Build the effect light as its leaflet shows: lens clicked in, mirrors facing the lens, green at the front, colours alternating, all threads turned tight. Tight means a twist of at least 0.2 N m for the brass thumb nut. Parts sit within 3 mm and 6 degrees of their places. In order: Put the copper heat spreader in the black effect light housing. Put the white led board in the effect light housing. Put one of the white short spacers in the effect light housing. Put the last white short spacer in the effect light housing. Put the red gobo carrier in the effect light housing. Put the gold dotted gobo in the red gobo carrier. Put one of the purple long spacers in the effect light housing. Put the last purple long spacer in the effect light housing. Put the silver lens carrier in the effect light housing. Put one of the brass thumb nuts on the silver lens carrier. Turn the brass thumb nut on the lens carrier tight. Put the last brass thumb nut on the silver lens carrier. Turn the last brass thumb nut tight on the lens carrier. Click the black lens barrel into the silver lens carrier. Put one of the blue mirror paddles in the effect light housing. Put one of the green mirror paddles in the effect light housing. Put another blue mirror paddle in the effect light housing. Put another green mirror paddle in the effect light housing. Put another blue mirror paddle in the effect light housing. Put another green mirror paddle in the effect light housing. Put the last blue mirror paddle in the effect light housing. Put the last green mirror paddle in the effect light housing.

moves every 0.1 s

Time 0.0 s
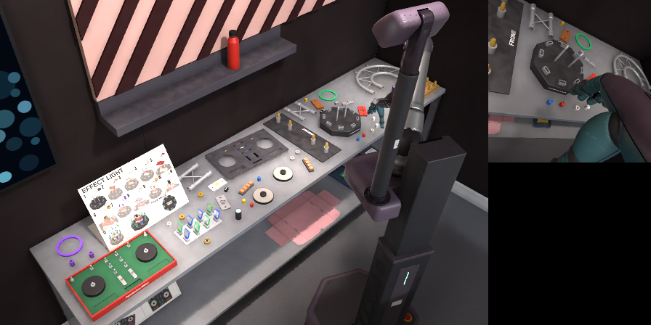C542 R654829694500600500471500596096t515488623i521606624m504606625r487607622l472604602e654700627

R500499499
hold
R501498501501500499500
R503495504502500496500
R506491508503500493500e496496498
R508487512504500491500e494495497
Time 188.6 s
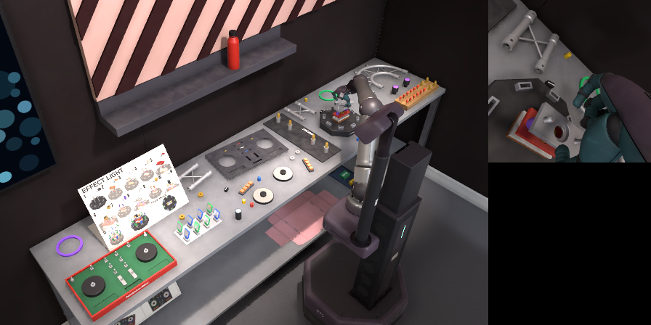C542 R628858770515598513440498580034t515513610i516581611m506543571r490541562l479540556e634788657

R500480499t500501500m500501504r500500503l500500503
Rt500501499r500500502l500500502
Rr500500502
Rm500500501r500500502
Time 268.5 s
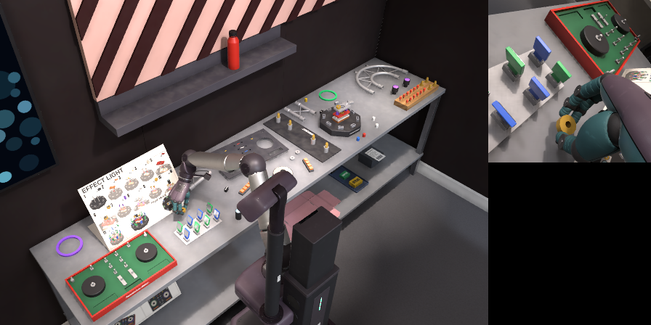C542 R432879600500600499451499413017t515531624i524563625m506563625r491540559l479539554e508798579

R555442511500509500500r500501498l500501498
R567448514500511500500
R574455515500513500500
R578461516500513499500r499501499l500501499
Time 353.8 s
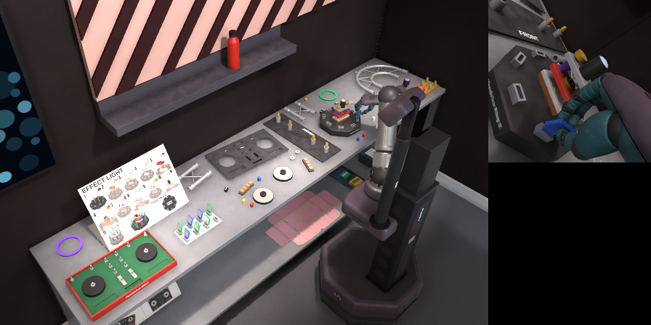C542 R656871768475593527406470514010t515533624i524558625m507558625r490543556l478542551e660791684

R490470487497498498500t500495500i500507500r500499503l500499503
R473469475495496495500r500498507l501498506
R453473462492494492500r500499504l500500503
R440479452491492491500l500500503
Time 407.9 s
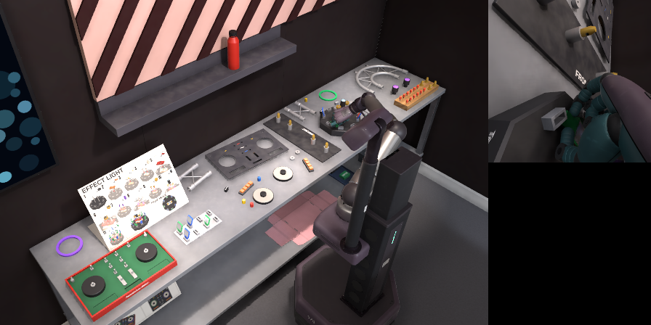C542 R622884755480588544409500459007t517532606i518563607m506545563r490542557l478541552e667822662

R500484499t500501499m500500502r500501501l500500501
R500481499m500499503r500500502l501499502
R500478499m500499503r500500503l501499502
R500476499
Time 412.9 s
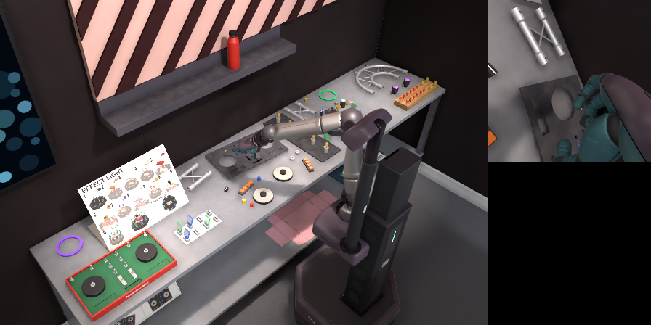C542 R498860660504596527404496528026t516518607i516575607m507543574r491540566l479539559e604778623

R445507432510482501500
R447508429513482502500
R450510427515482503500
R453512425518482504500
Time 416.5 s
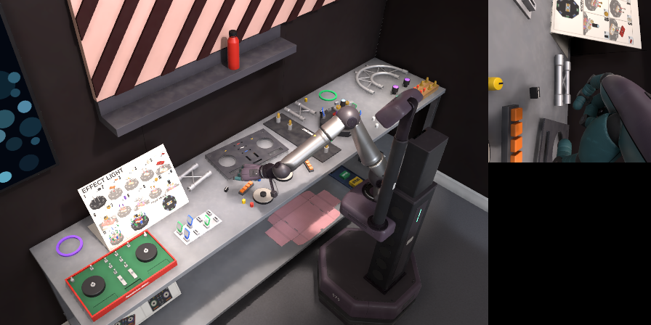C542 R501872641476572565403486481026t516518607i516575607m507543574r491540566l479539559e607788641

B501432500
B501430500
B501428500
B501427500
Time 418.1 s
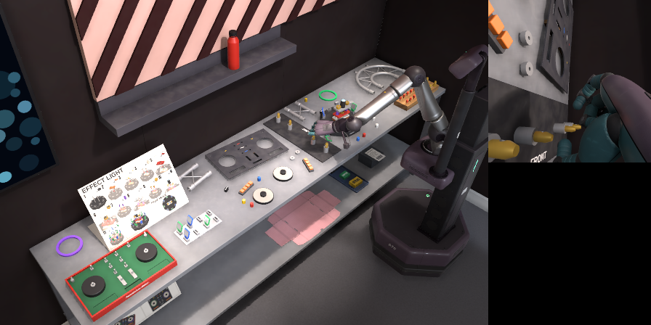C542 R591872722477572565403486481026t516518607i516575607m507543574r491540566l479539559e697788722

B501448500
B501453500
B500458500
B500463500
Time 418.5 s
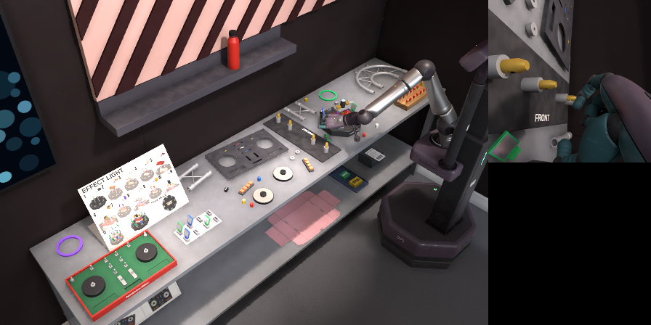C542 R606872734477572565403486481026t516518607i516575607m507543574r491540566l479539559e713788735

B500467500
B501473500
B501479500
B500485500
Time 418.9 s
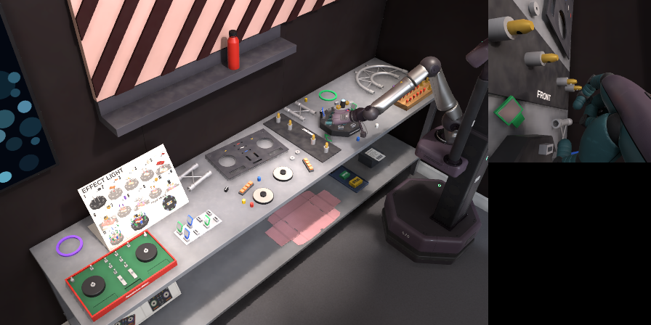C542 R614872742477572565403486481026t516518607i516575607m507543574r491540566l479539559e721788743

B500491500
hold
hold
hold
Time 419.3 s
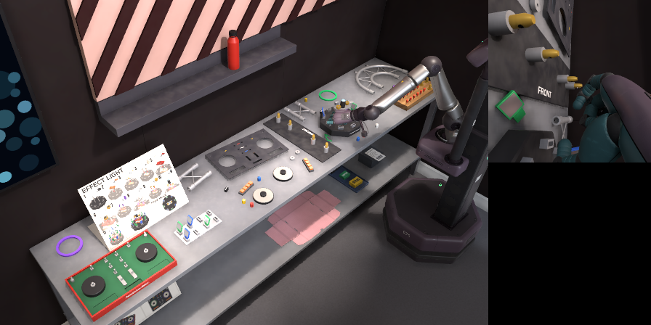C542 R615872742477572565403486481026t516518607i516575607m507543574r491540566l479539559e723788745

hold
R501500500
R499507496
R496515491500499500500
R494526486500498500500
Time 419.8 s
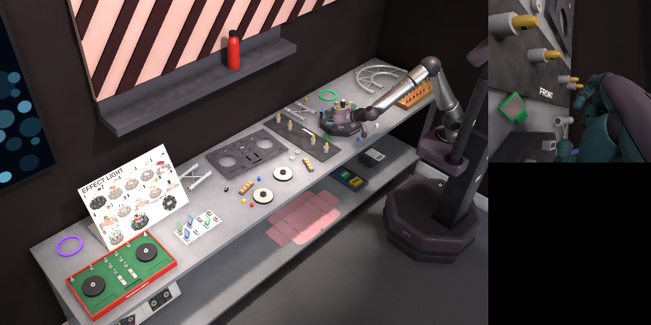C542 R615874742477573565403486481026t516518607i516575607m507543574r491540566l479539559e722789744

R492532484
R494533487
R496528490500499500500
R498518495
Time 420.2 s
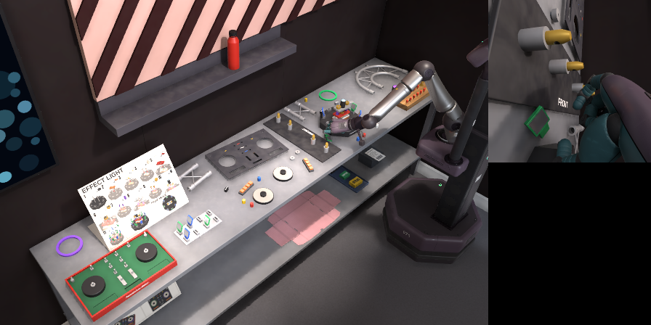C542 R612884737476573564403486479026t516518607i516575607m507543574r491540566l479539559e715794743

hold
hold
hold
hold
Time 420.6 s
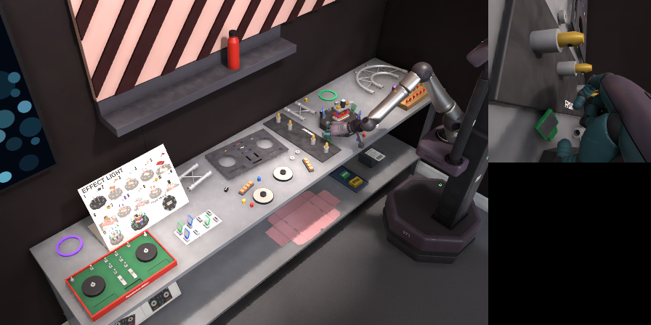C542 R612886737476573564403486479026t516518607i516575607m507543574r491540566l479539559e713795743

R499508506498499503500
R498517511496499505500
R497524514
R497525513497500503500
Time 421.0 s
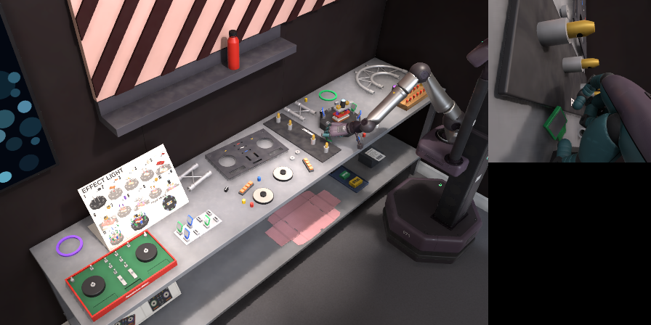C542 R611891740472573562404482479026t516518607i516575607m507543574r491540566l479539559e712797744

R499518509
R500510505
hold
hold
hold
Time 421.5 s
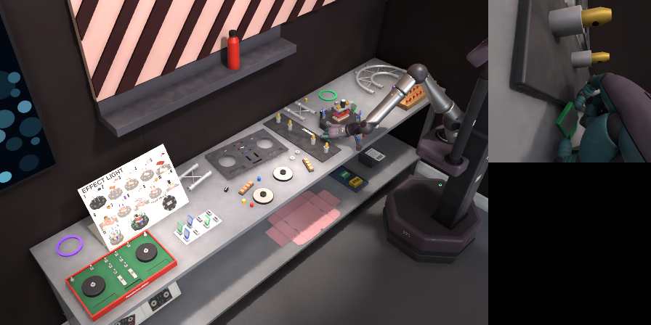C542 R610895741472574561404481479025t516519606i516575607m507543574r491540566l479539559e710799745

Rt501506500i501494501
R501500500500500501500t501512500i501489501
Ri501488500
R501500500t501507500i501495500
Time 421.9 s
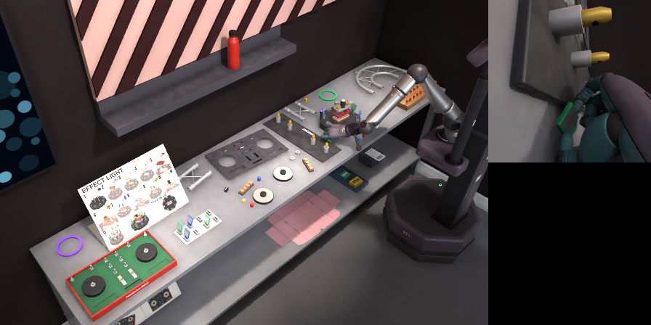C542 R610895741471574561404480479015t516525607i517568609m507543574r491540566l479539559e710799745

Rt500495499i500498498
Rt501498498i501496497m500500497r500500497l500500498
Rl501500497
Rt501503499i501496499m500500497
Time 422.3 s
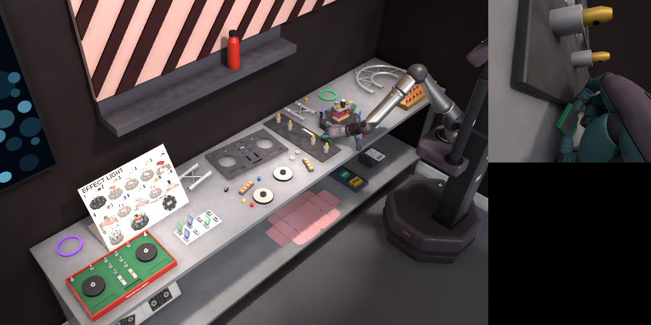C542 R610895741471574561404480479017t516523606i517567607m507543572r491540563l479539557e709799746

Rm500500497r500500497l501501497
Rm500500497
Ri500496499m500500497r499500497l500500498
Rm500500497r499500497l500500498
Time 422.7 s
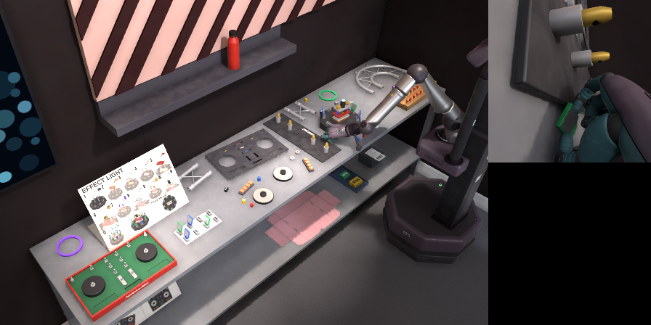C542 R610895741471574561404480479016t516524606i517567607m507543568r490540560l479540555e710799746

R501498499
R503496498m500501497r500501498l500501498
R506496494
R510496490
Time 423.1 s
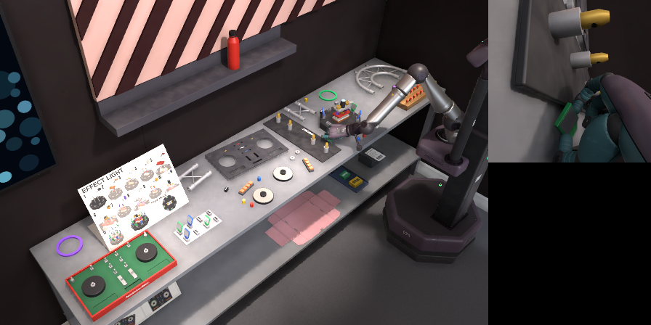C542 R611894740471574561404480479016t517524607i517567607m507544565r490541558l479541552e710798745

R516497487r500502499
R520498486
R525499487500500499500
R528500489501500497500
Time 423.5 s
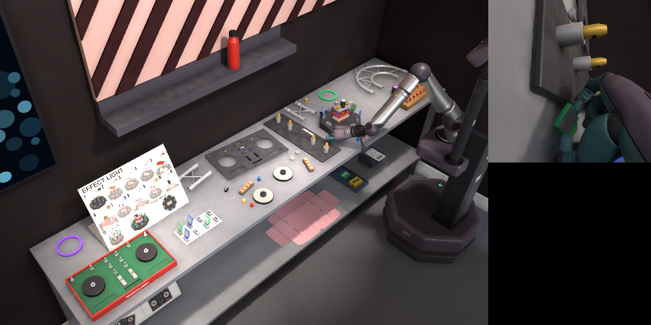C542 R617894736472574561404480479016t517524607i517567607m507544565r490542557l479541552e712796744

R531501492502500494500
R530502494502500490500
R527503496503500487500
R522503497503500487500
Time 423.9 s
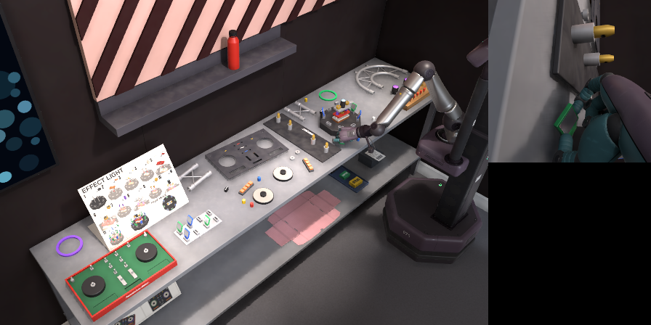C542 R626895735479575563403491479016t517524606i517567608m507544565r490542557l479541552e716793742

R516504498502500489500
R511504499501500492500
R507504500
hold
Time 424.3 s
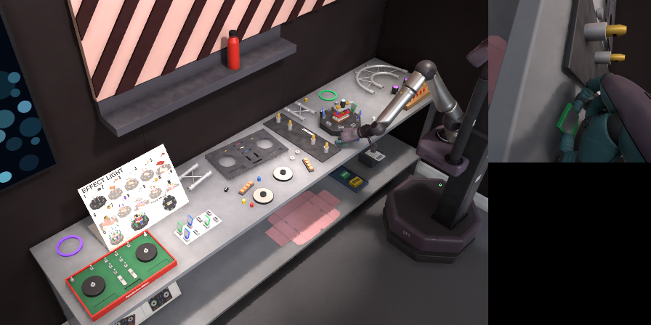C542 R629896734485575564402499478016t516525606i517568608m507544565r490542557l479541552e717792742

hold
hold
hold
Ri500496499
Rt501500500i500499500
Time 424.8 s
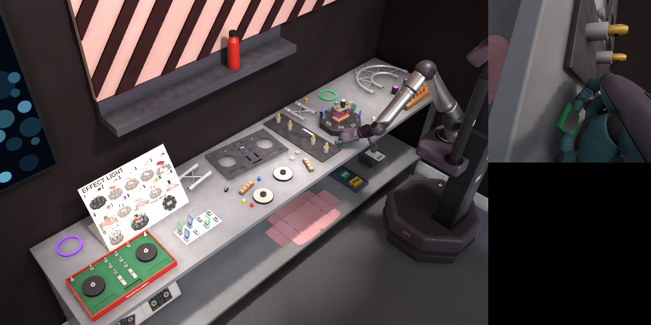C542 R630896734486575564402500478016t516525606i517568608m507544565r490542557l479541552e717792742

R501500501t500499500i500501500
Rt500496501i500503500
Rt499494501i499505500
Rt498493501i499508500m500499504r500499504l500500502
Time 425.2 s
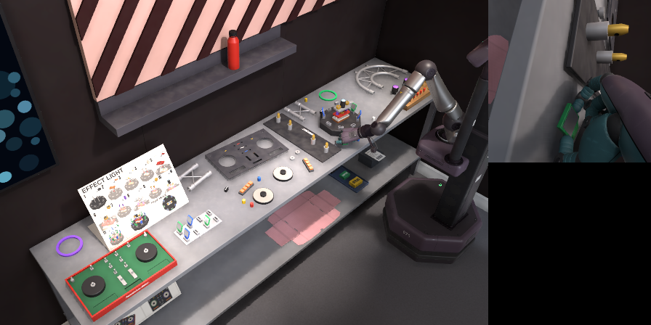C542 R630896734486576564402500478021t516522606i517570607m507544565r490542557l479541552e717792742

Rt500496500i499508500m500500506l500499503
Rt501499500m500500506
Ri500503500m500500505r500500502l501498503
Rm500500504r500500502l501498503
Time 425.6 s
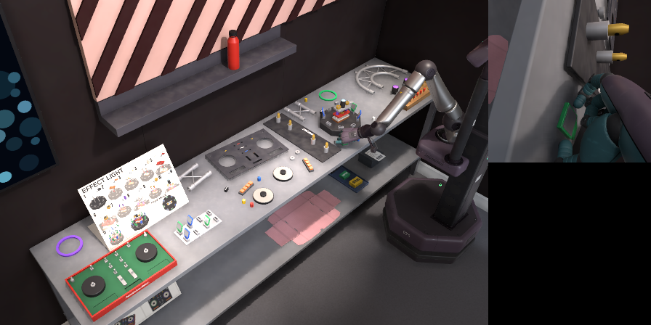C542 R630896734486575564402500478028t515518606i516578607m507544571r490541561l479539555e717792742

Rt501502500i500499500r500499504l500500504
Rt501504499i500495499m500500498r500499501l500501500
Rr500500497l501501498
R501499501500496501500m500500497r500500497
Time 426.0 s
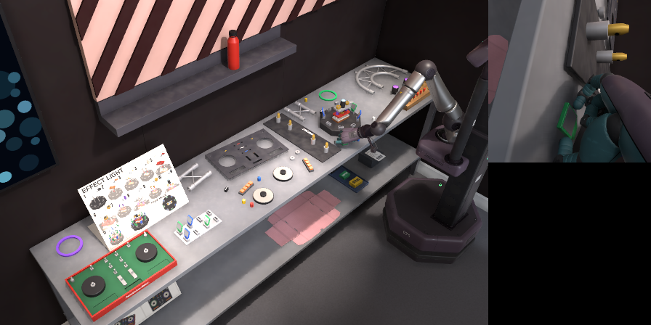C542 R630896734486575564402500478023t516521606i516574607m507544571r490540563l479539557e717792742

R502498502500492502500t500497501i500501501m500500503r500500502l500500502
R502499502500492502500r500500505l500500502
R502501501
Rl500500502
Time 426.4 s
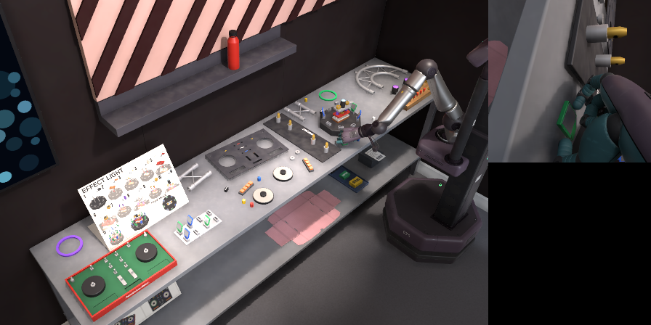C542 R630896735480575563404498471025t516519606i516575608m507544574r490540566l479539558e718791743

hold
Rl500500501
hold
R501499500
hold
Rt502499501
hold
Rt502498501
hold
R501500501
hold
R501502501
R501503501
hold
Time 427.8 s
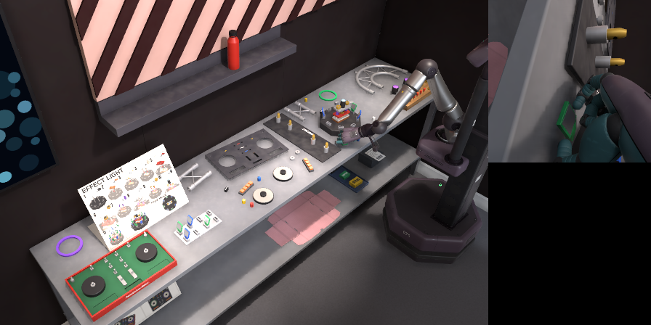C542 R629896734480575563404498471026t516518607i516575608m507544574r490541566l479539560e719791743

Rt502499500
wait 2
Rt502510500i501489500
Rt502511500i501488500
Rt502511500i501489500
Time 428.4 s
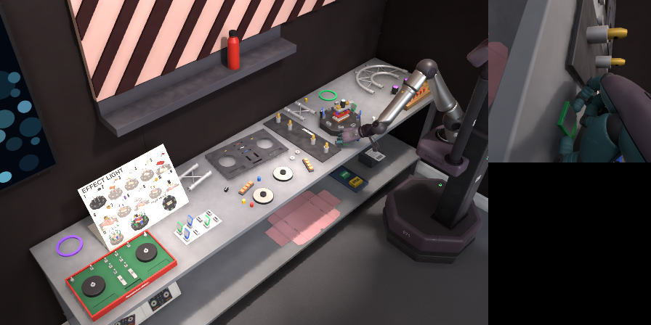C542 R629896735479575563404498471017t516524606i517568608m507544574r490541566l479539560e718791743

Rt501502501i500499500
Rt500497499i500498498m500500499r500500499l500500499
Rt501498499i501496498m500500497r500500497l500500497
Rl501500497
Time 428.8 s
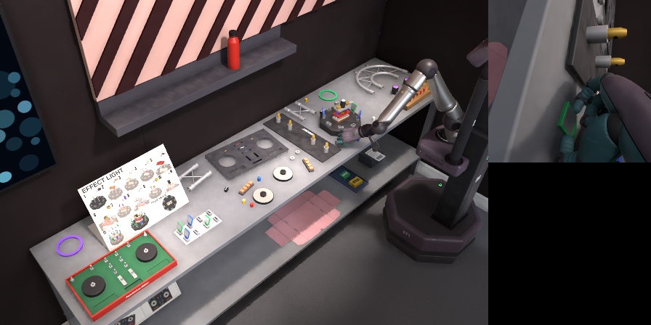C542 R629896735479575563404498471018t515523606i517568607m507544573r490541565l479539558e718791743

Rt502502500i501495500m500500497r500500497
Rt501503500m500500497r500500497l501501498
hold
Rm500500497r499500497l500500498
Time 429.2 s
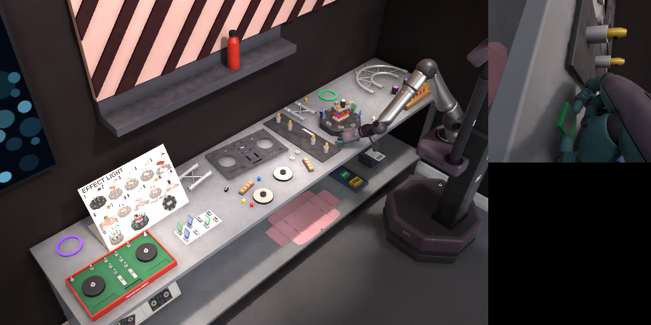C542 R629896735479575563404498471016t516524606i517567608m507544569r491541562l479540555e718791743

R501501501m500500497r499500497l500500498
R501498501
R501494501m500500497r500501498l500501498
R501491501
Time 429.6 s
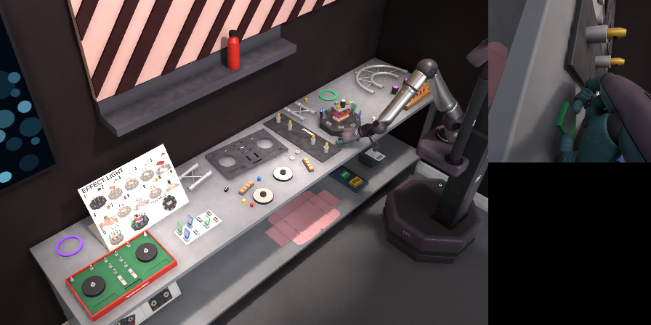C542 R629896735480575563404498471016t516524607i518567608m507544566r490540559l479540553e719791743

R501487500t500501499
R501483500t500500499i500497499m500500501r500501500
R501481500m500500502r500501501l500500501
R501485500l500500502
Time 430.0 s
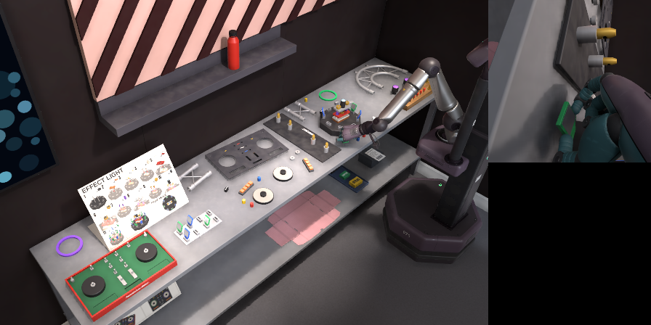C542 R629892735480575563404498471017t517524606i517567608m507544566r490542558l479541553e722789743

Rm500500502r500500501
hold
hold
hold
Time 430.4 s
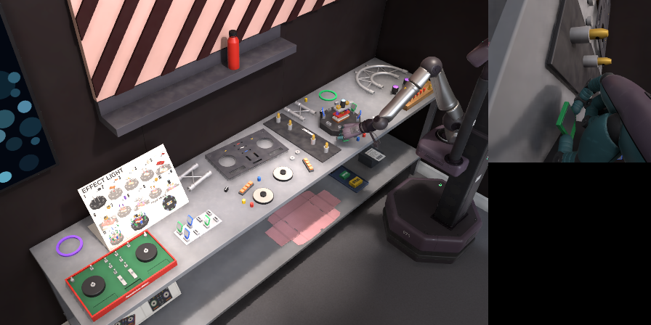C542 R629889735480575563404498471017t517523606i517567608m507544568r490542560l478541554e723788743

R501488500
R501477500
R501466500
R501461500
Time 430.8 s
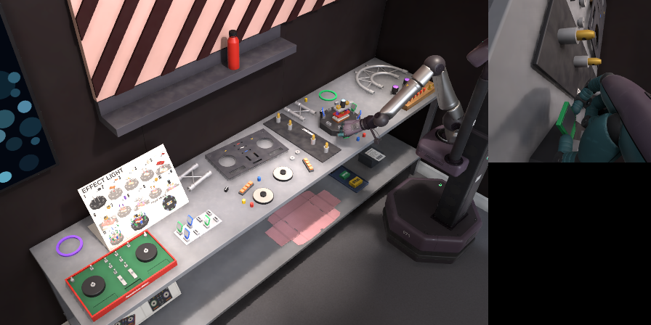C542 R629883735479575563404498471017t517523606i517567608m507544568r490542560l478541554e726786743

R502454503498500500500
R502447509495501498500
R503438521487504496500
R503433534479507494500
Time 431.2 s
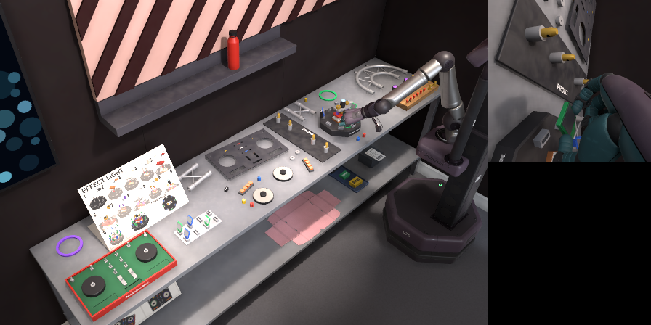C542 R630867738483580558404499474017t517523606i517567608m507544568r490542560l478541554e736781744

R504436546471509493500
R504442555465511493500e528499540
R505453560461511493500i501496499r500500501
R505462563459512494500i501496498
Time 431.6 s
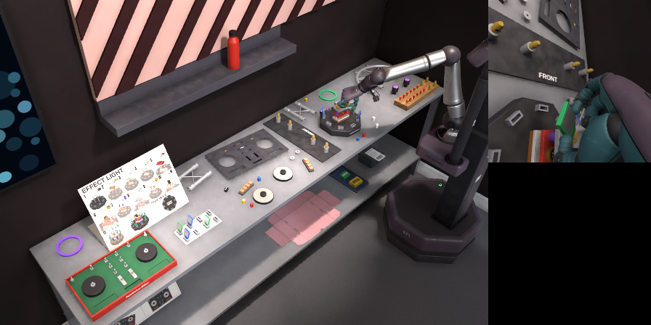C542 R631850754495596527401499486017t517523606i517567608m507544568r490542560l478541554e746780754

R506473564458512495500t500503499i501495498m500500499r500500499
R507482564457512497500i501495498m500500498l501500499
R508494565457512498500r500501498
R508505565458512500500t499502499m500500498l500500498
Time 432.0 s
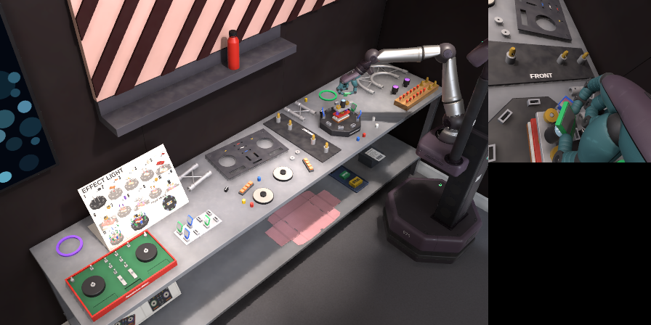C542 R633846772500598482400500500016t517524607i518567608m507544566r490542559l479541553e748786772

R508522565459512501500r500501498
R508538562460512502500
R507554551467510502500t499500499i500496498m500500501r500499500l500500501
R506563537475508502500m500500502r500499502
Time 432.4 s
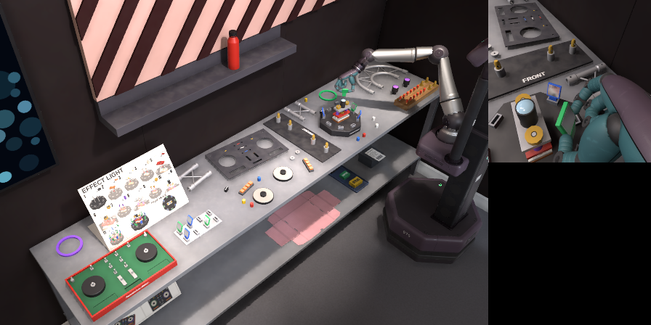C542 R635857789494583445401501512017t516524607i518567608m507544565r490542558l478541553e750800793

R504560522485505502500l501500502
R503550511t500502499m500500502
R502532504
R502517501
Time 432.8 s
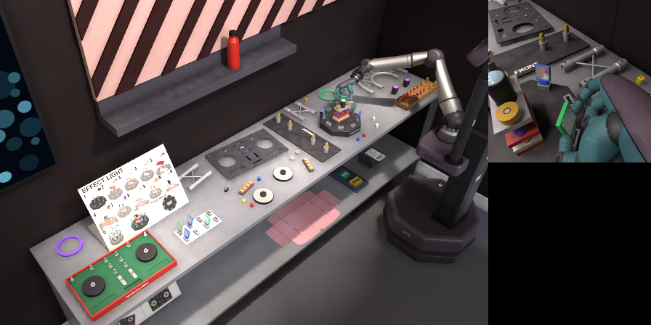C542 R635872793491577437401501515017t516524606i517567608m507544568r490542559l479541554e750810803

R501506500500500500500
R501502500
hold
hold
R500503500
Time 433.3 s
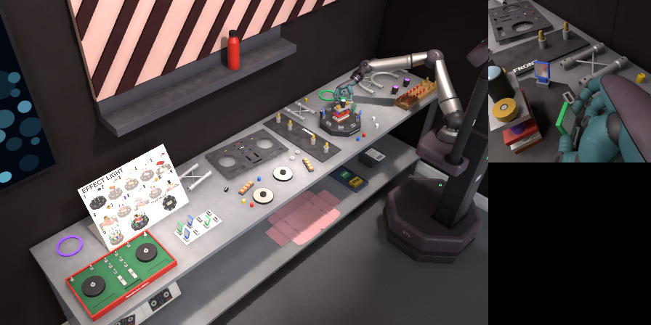C542 R635873793491577437401501515016t516524606i517567608m507544568r490542559l479541554e750811803

R498506500499500500500
R497508500
R497507500
R498505500
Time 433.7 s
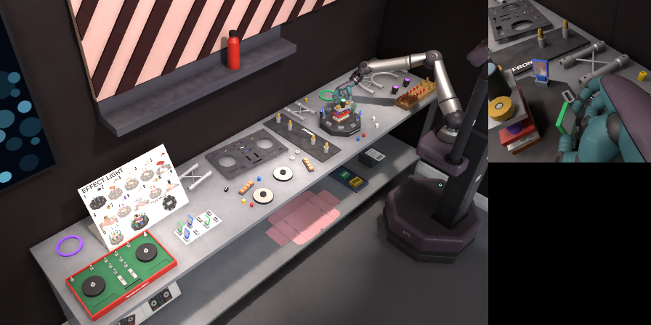C542 R634875793492577436401501515016t516524606i517567608m507544568r490542559l479541554e749813804

R499504499
R500504499
R501504499
hold
